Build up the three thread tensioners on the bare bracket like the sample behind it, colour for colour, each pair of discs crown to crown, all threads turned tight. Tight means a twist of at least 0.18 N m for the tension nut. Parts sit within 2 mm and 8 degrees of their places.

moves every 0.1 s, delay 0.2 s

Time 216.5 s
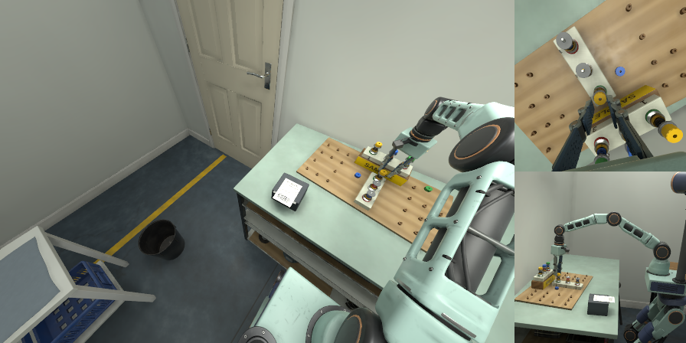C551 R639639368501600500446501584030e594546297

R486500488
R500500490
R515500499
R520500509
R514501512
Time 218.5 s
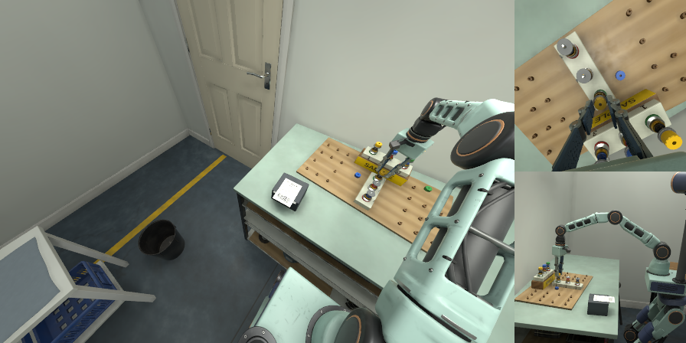C551 R636639367501600499446501584030e592542296

hold
hold
hold
R500500500500505500500
R500500500500514500500
R500500500500519500500
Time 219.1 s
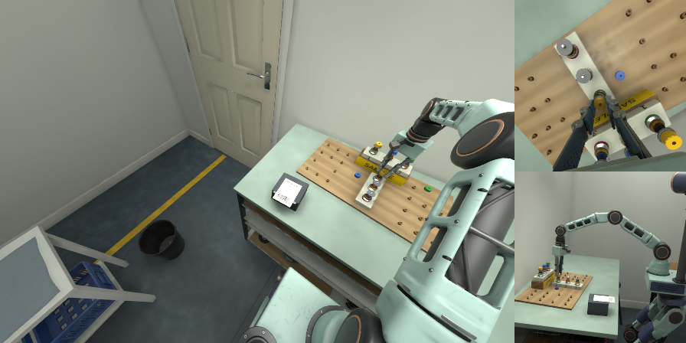C551 R636639367501600499446501584025e592542296

R500500500500521500500
R500500500500517500500
R500500500500508500500
hold
hold
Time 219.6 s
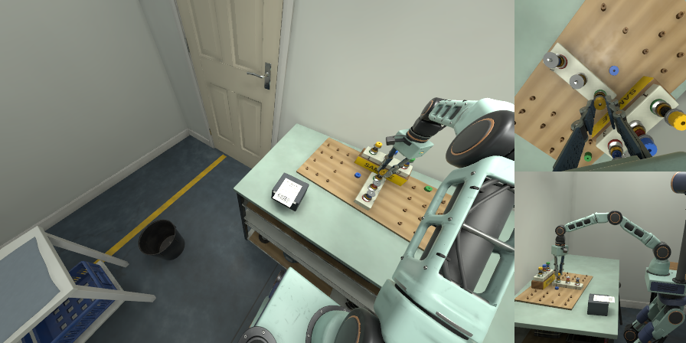C551 R636639367501600499475501597025e591542297

R500500500500514500500
R500500500500528500500
R500500501500532500500
R500500501500532500500
R500500501500532500500
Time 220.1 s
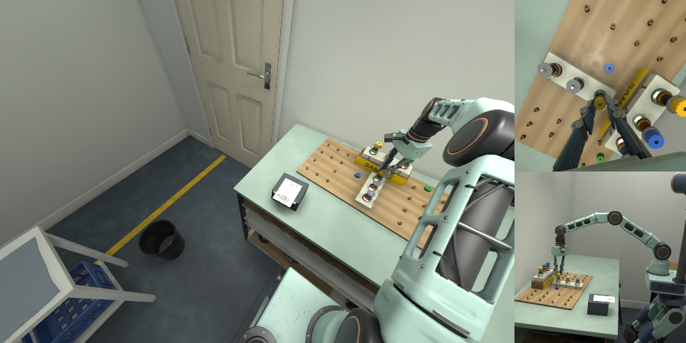C551 R636639367501600499497501600025e590542298

R500500501500533500500
R500500501500533499500
R500500501500532499500
R500500501500532500500e497500501
R500500501501533500500
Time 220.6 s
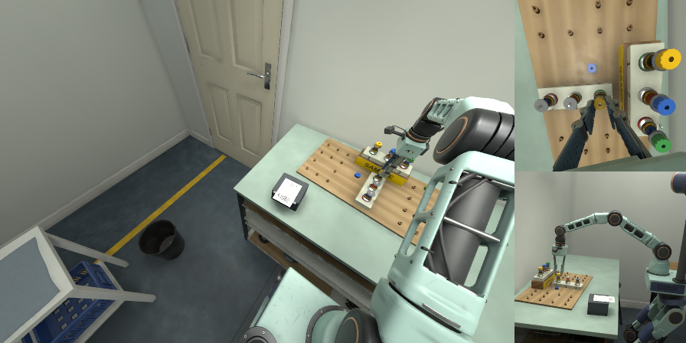C551 R636639367501600499556500583025e586543301

R500500501501533500500
R500500501500530500500
R500500501500519499500
hold
hold
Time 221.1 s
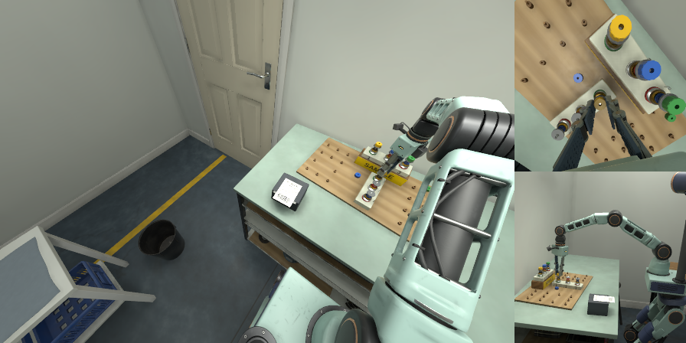C551 R636639367500600499593500536025e584543302

R500500501501499500510
R500500501501499500508
hold
hold
R501500500500497500500
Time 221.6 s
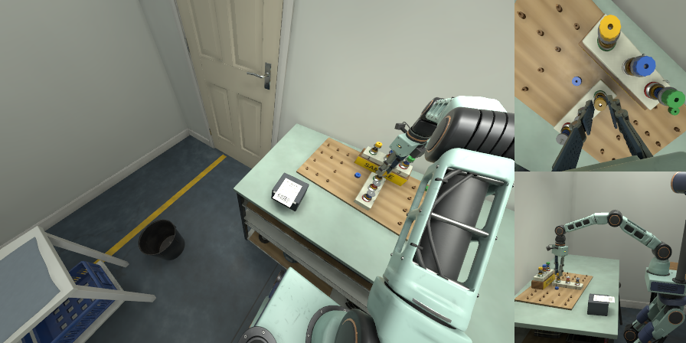C551 R636639367500600500595500531033e584543302

R501500500500480500500
R500501500499461500500
R499500500500454500500
R500500500500453500500
R500499500500452500500
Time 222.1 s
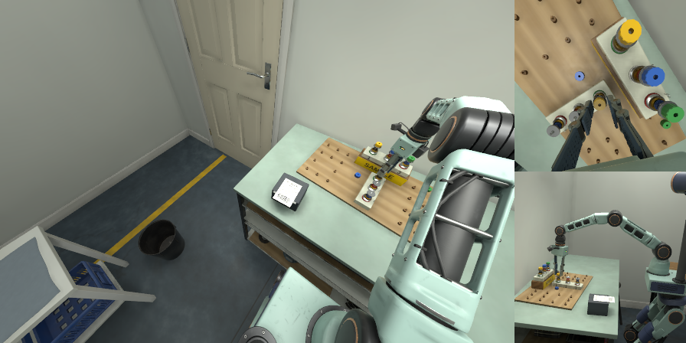C551 R636639367501600499581500558033e585543301

R500500500500452500500
R500500500500452500500
R500500500500452500500
R500501500500452500500
R500501500499455500500
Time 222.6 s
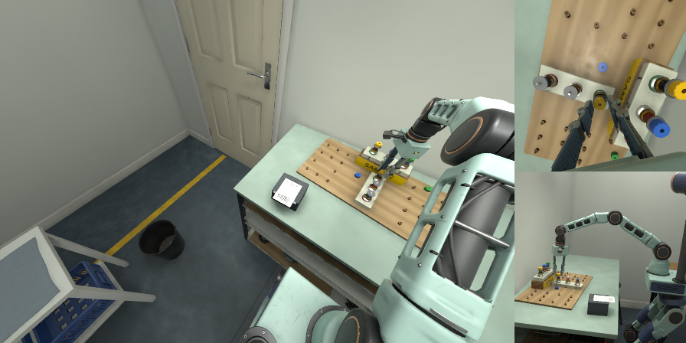C551 R636639367501600500504500600033e589542298

R500500500499473500500
R500500500500491500500
hold
hold
R500500500500500501479
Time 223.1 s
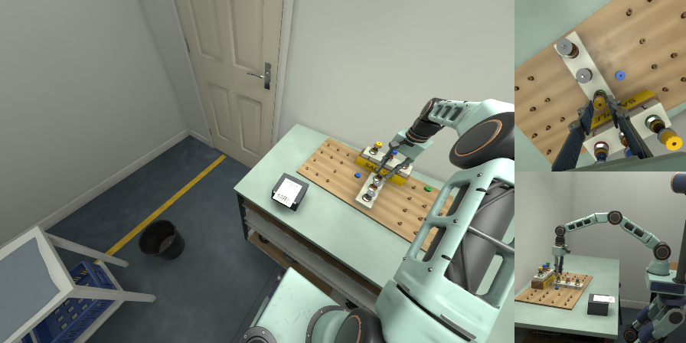C551 R636639367501600499446501584033e592543296

hold
hold
hold
R500500500500502500500
R500500500500510500500
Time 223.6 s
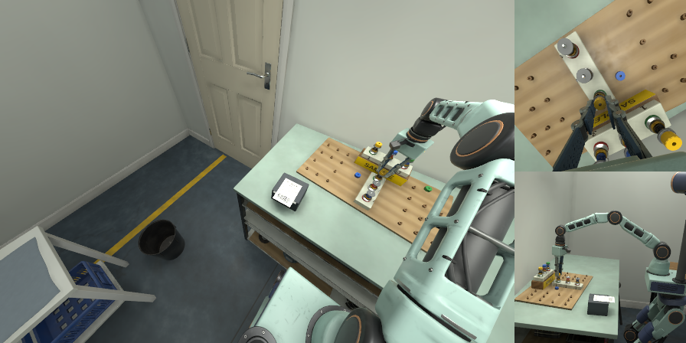C551 R636639367500600499445501584025e593543296

R500500500500518499500
R500500500500521499500
R500500500500519500500
R500500500500512500500
R500500500500504500500
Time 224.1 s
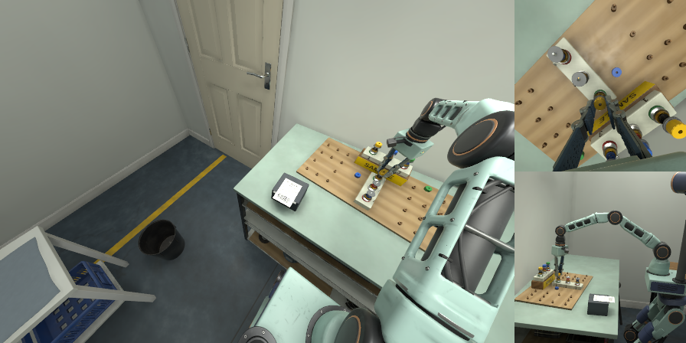C551 R636639367501600500466501594025e591542297

hold
hold
R500500500500512500500
R500500500500524500500
R500500501500528500500
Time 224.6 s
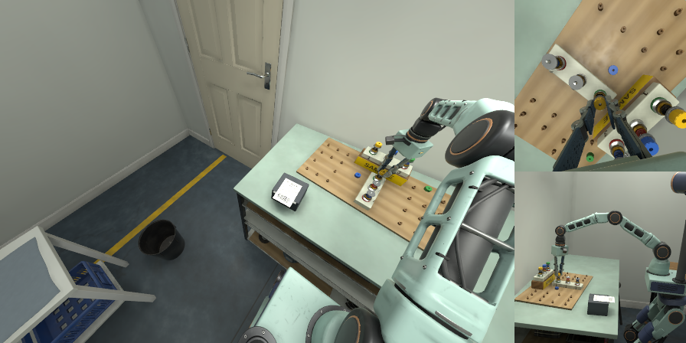C551 R636639367501600499476501597025e591542297

R500500501500528500500
R500500501500528500500
R500500501500527500500e498500501
R500500501500527500500
R500500501500528500500
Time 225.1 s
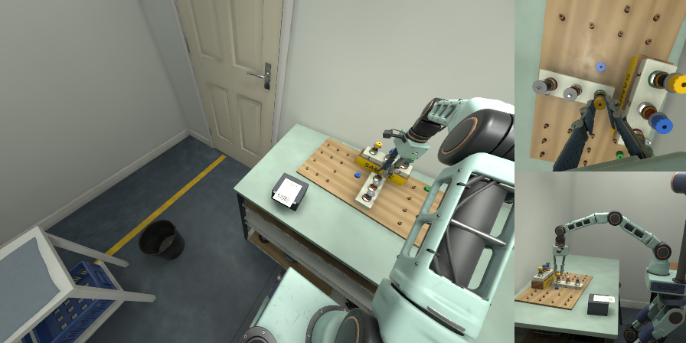C551 R636639367501600499526500597025e588542299

R500500501500528500500
R500500501500528500500
R500500501500528500500
R500500501500528500500
R500500501500528499500
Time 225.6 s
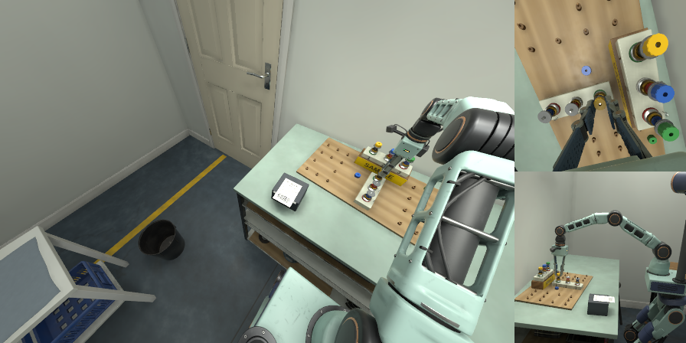C551 R636640367500600499571500570025e586543301

R500500501500526499500
R500499502500516500500
R500500500500494500500
hold
hold
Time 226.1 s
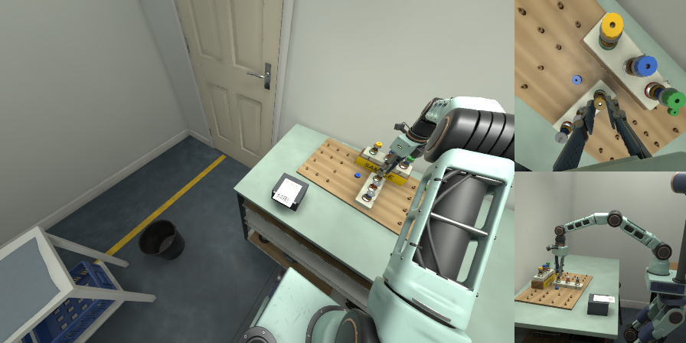C551 R636640367500600499595500532025e584543303

hold
hold
R500500499500506500500
R500500499500512500500
R500500499500516500500
R500500500500515500500
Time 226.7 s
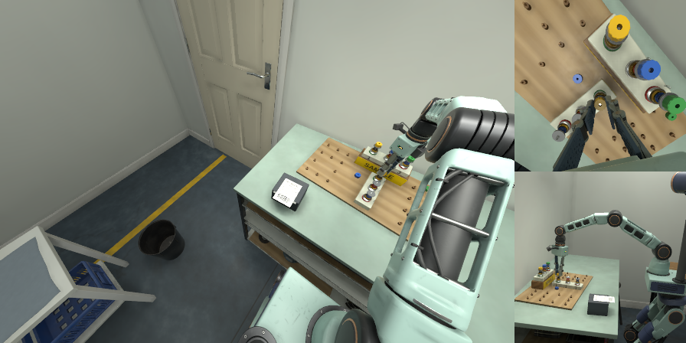C551 R636640367501600499593500537024e584543302

R500500500500510500500
hold
hold
R500500500500501500510
hold
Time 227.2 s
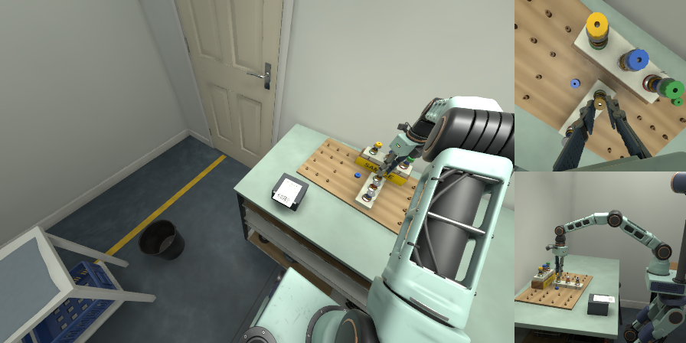C551 R636640367500600499598500519025e583543303

hold
hold
hold
hold
R499491501500499500500
R497484502500496500500
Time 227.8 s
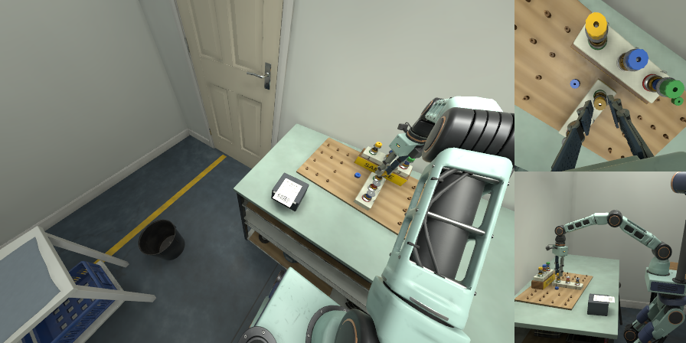C551 R636640367500600499598500518035e583543303

R493485504500491500500
R488492506500486500500
R486496508500483500500
R486499508500483500500
R487502508500483500500
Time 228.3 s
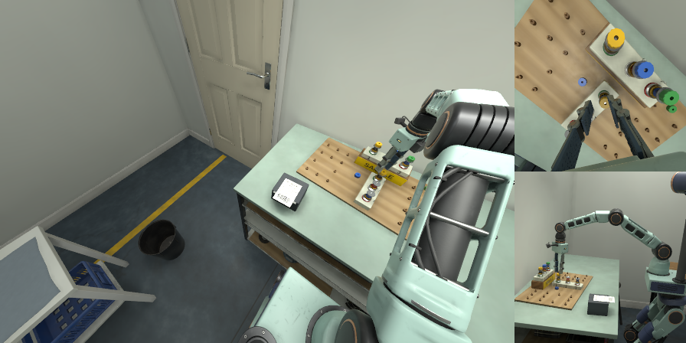C551 R632634369501600500594500533035e581540302

R486504508500483501500
R486507508500483501500
R486511507500483500500
R486518507500483500500
R487524507501484500500
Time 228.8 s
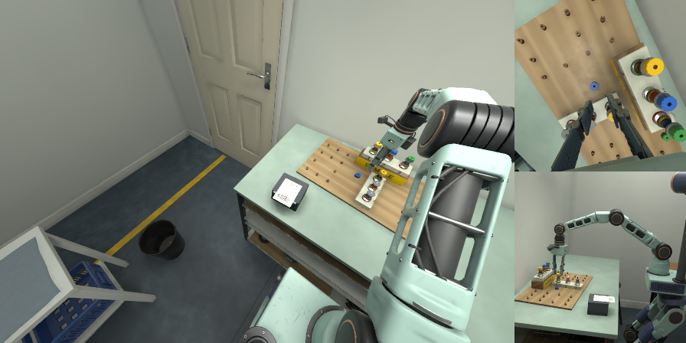C551 R624636373500600499578500562035e579540303

R492527505501490500500
R496524502500495500500
R498516501
R499508501
R500502500
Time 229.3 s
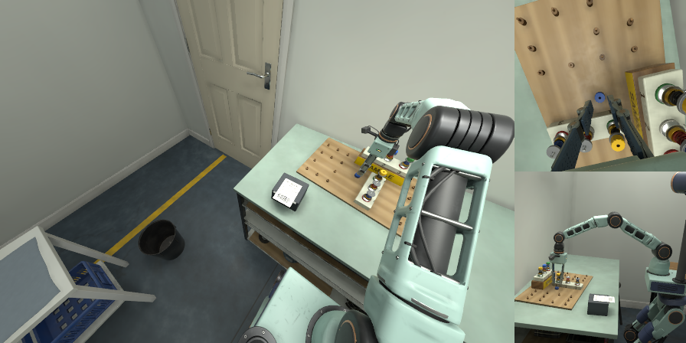C551 R619648376500600500564500577035e579544306

hold
hold
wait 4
R500507500
R499513500500501500500
R499514500
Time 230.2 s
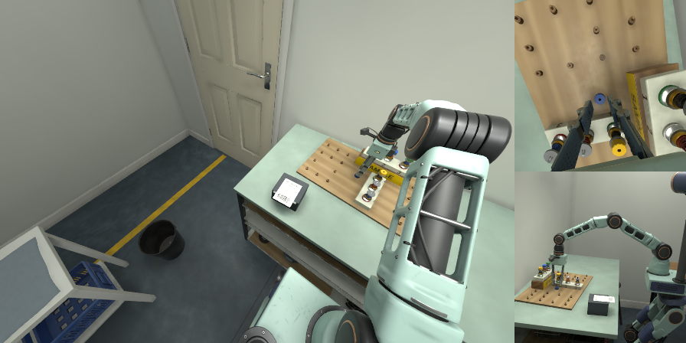C551 R619650376500600500564500577035e579545306

R500511500
R500507499
R500503500
hold
R500500500500500500482
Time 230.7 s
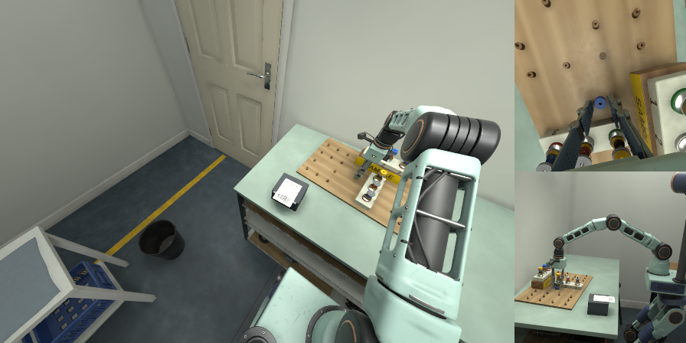C551 R619656375500600500565500576035e580548308

hold
hold
hold
hold
hold
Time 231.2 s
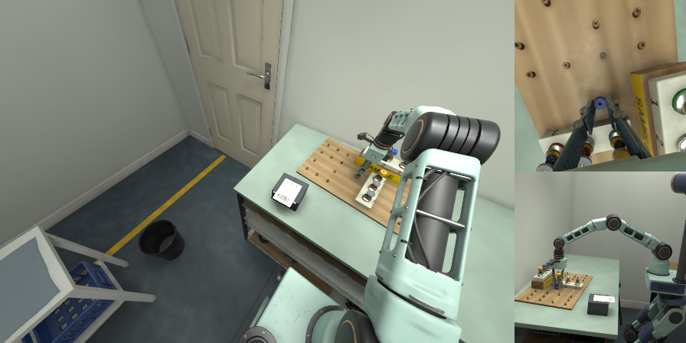C551 R619656376500600500565500576025e580548308

R501489499
R502476495
R505465483
R507462472
R510463464
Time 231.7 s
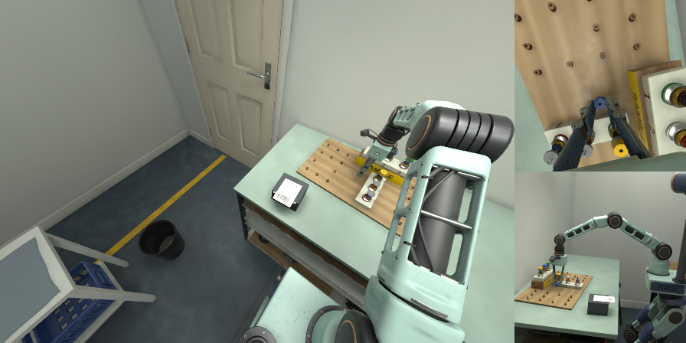C551 R620649374500600500565500576024e579545306

R510470462
R509484467499500501500
R506498478
R503505489
R501504497500500500500
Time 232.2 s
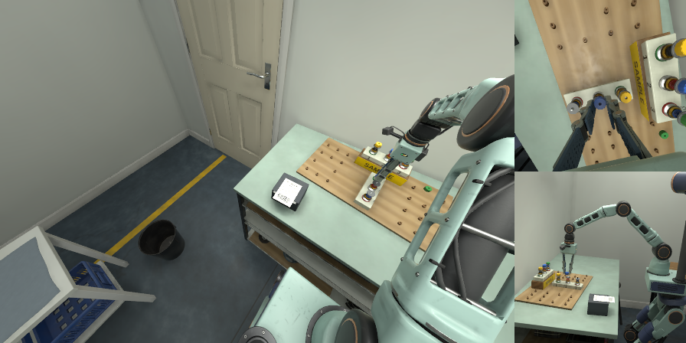C551 R625634356500600500565500576024e578527293

hold
hold
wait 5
R500501500
R499503500
R499504500499500500500
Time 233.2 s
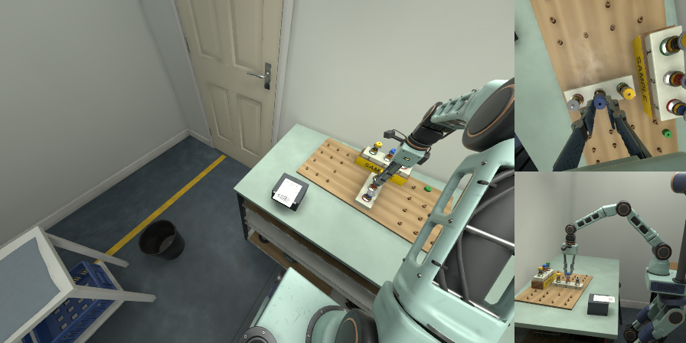C551 R625636354500600500565500576024e579527292

R500505500
R500506500
R500506499
R500505499
hold
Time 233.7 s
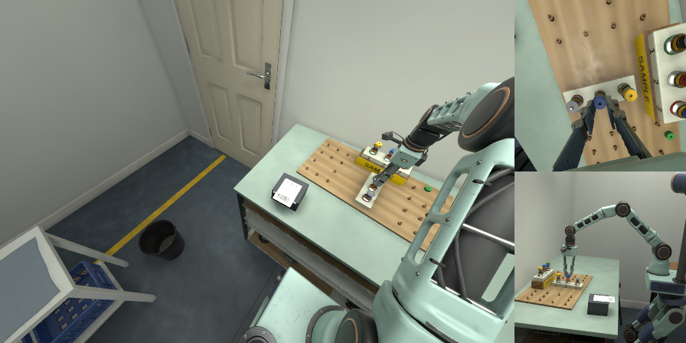C551 R625638354500600499565501576025e579528293

R500500500
hold
hold
hold
hold
hold
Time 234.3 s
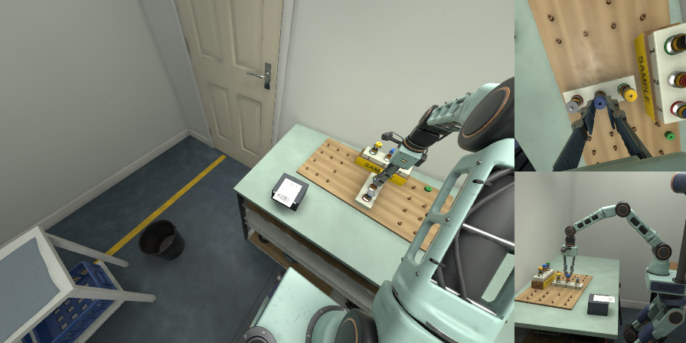C551 R625638354500600500565501576024e579528293

R500500500500504500500
R500500499500523500500
R500500499500540500510
R500500500500530500505
hold
R501500500
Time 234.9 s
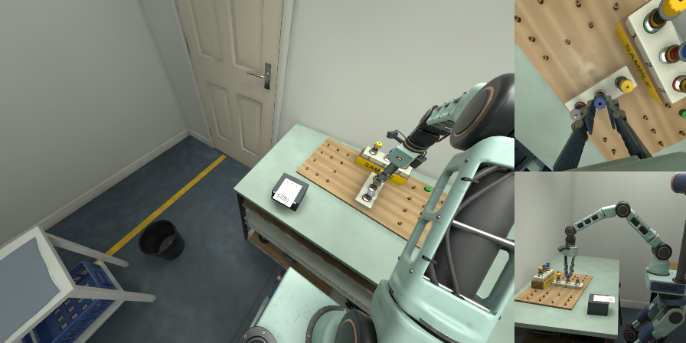C551 R625638354499600500588500547028e577528294

R500500500
R496500499
R494500497
R498500493
R502500489
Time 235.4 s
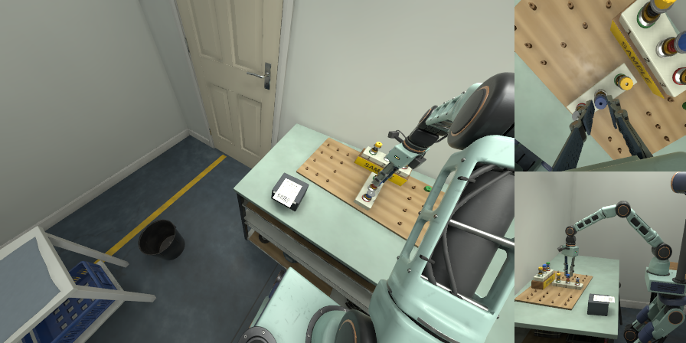C551 R624638354500600500590500544030e576527294

R507500493
R509500500
R503500514
R493500521
R489500516
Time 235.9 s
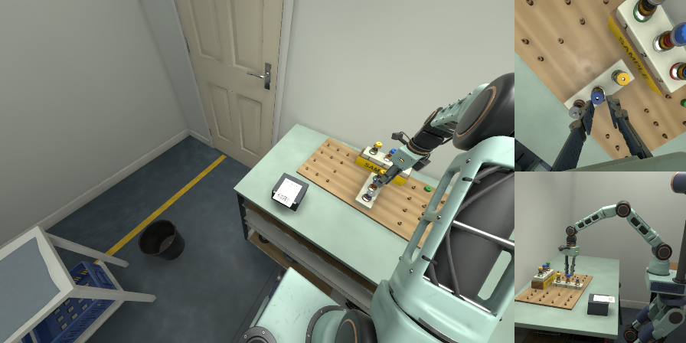C551 R627638352499600500590501544031e577527294

R490500502
R497500486
R507500478
R511500484
R510500499
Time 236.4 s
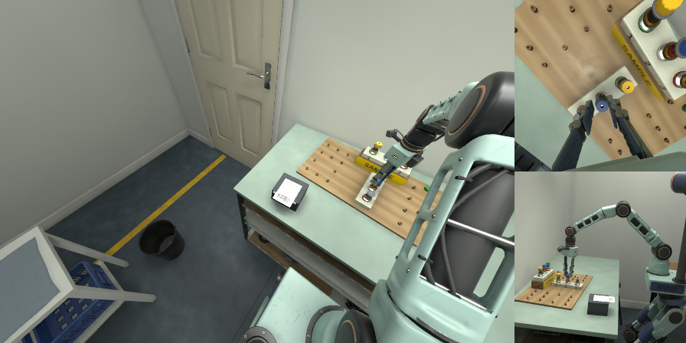C551 R624638354500600501590499544031e575527294

R502500514
R493501521
R490500516
R490500502
R497500486
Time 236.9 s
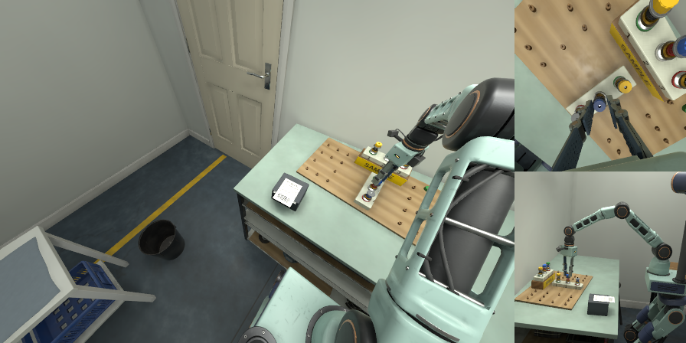C551 R624638356499600499590501544030e577529296

R507499479
R511500484
R510500498
R503501514
R494501522
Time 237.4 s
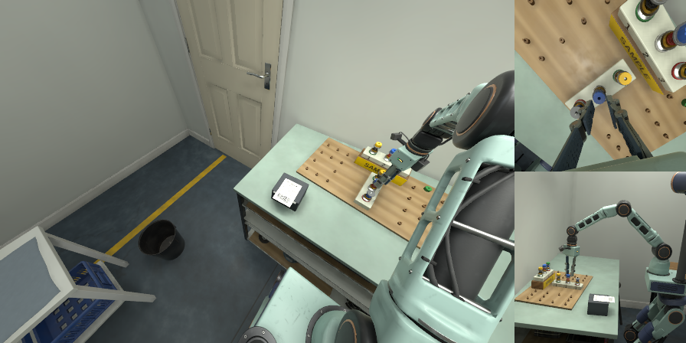C551 R626638352500600500590500544030e576527294

R489501516500501499500
R490500502
R498500486
R507499478
R511500484
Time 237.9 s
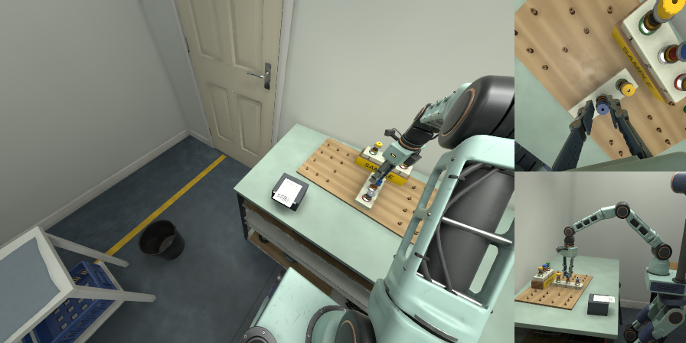C551 R623639356500600500590500544031e575529296

R510500498
R502500514
R493501522
R490500515
R490500501
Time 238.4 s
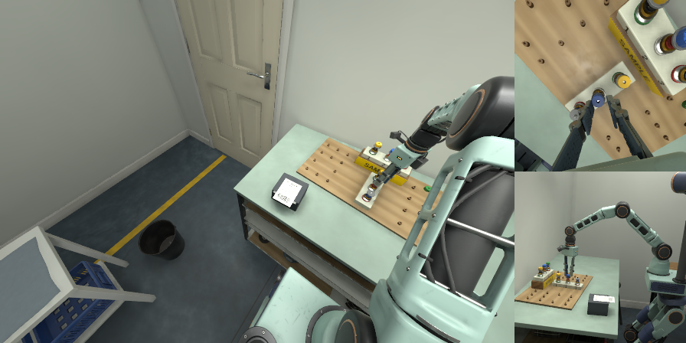C551 R626639355499600499590501544031e577529295

R498500486
R506500479
R511500485
R510500498
R502500514
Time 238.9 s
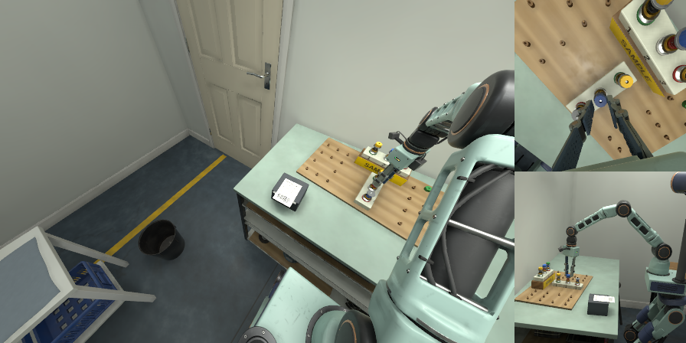C551 R625639352500600500590500544030e575527294

R493501521
R490500515
R490500502
R498500486
R506500478
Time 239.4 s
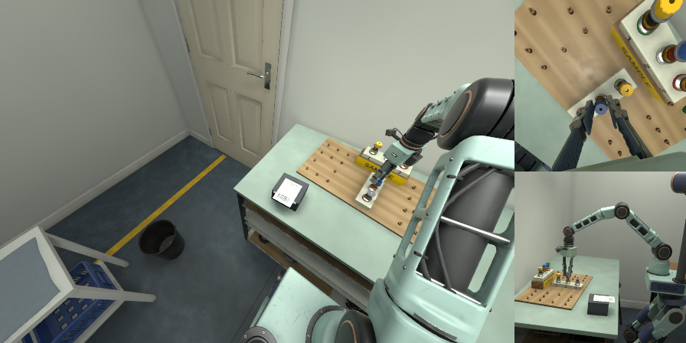C551 R623639357499600499590501544030e575530297

R511500485
R510500498
R502500514
R493501522
R489500516
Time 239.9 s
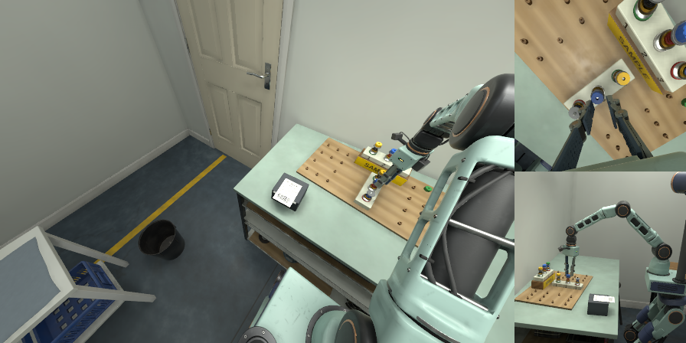C551 R627639352499600499590501544031e577528294

R490500501
R498500486
R506500479
R511500485
R511500497
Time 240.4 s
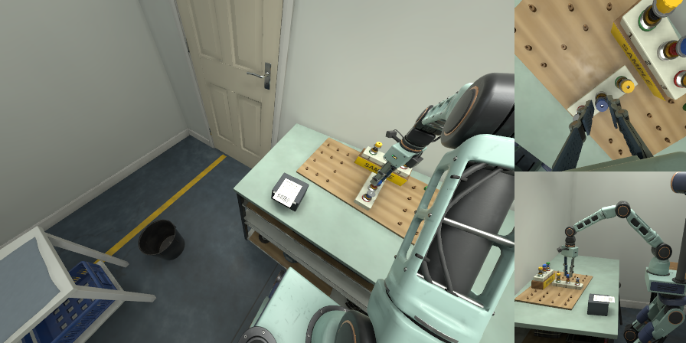C551 R624639354500600500590500544031e574528295

R502500514
R493501522e501509508
R489500516
R490500501
R497500486
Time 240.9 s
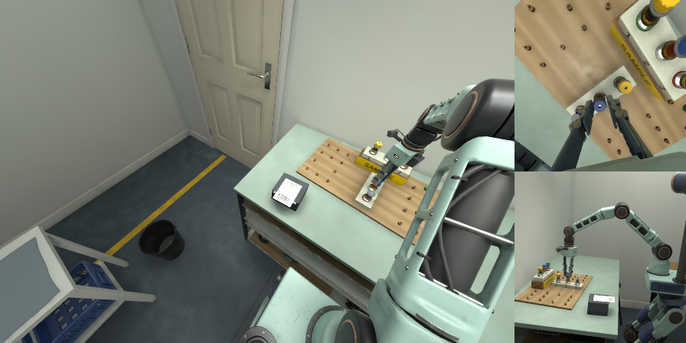C551 R625639356499600499590501544030e577530296

R507500479
R511500484
R510500498
R503500514
R493500522
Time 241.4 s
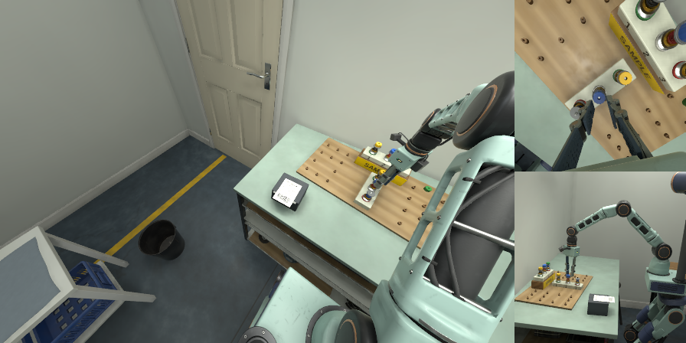C551 R626639351500600500590500544030e576527294

R489500516
R490500502
R497500486
R506500478
R505500481
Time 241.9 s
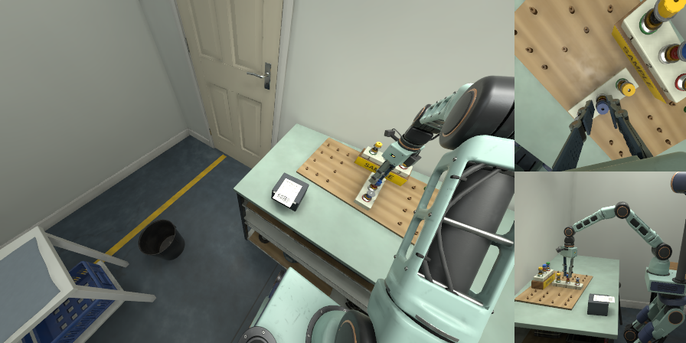C551 R623639356500600500590500544031e575529296

hold
hold
R497500498
R498500499
R503500501
R507501506
